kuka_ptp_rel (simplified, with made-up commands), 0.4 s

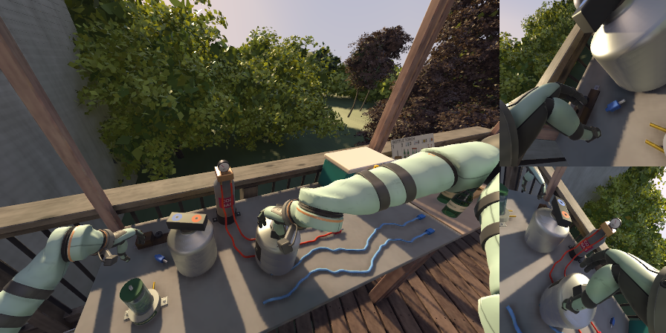R joints 102 75 -98 142 -143 67 -117, 379 -142 273, 0 0 -100, 93 36 0, 63, tips 12 1 104, 20 77 105, 5 77 106. L joints 25 45 -16 101 -157 82 164, 511 283 129, -1 0 -100, -94 35 1, 47, tips 13 -9 105, 20 -69 105, 5 -69 106. Torso joints 314. Base. Camera 113 -19 666, 83 -19 -53, -21 -98 1

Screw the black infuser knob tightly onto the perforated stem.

R: PTP_REL {A1 -0.01, A2 -0.02, A3 -0.01, A4 0.07, A5 -0.10, A6 0.06, A7 0.07}
L: PTP_REL {A1 10.62, A2 -9.98, A3 -2.90, A4 -23.86, A5 -3.71, A6 -9.38, A7 2.05}
L: GRIP(46.3)
L: SET_thumb({thumb_x 0.3, thumb_y -1.1, thumb_z 0.0})
L: SET_index({index_x 0.0, index_y -1.1, index_z 0.0})
L: SET_middle({middle_x 0.0, middle_y -0.3, middle_z -1.0})
